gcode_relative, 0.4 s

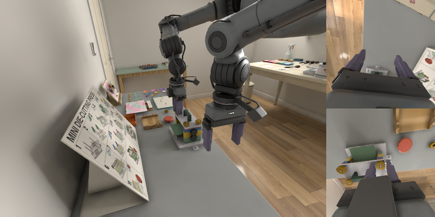R 409 -58 116, 0 -1 -100, 5 -100 1, 33. L 374 251 147, 0 0 -100, 100 0 0, 83. Base. Camera 606 572 439, -18 -89 -42, -97 23 -7

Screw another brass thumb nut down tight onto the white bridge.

T1 G91 G1 X0.7 Y0.7 Z-0.3 A0.0 B0.0 C46.5 S33.4
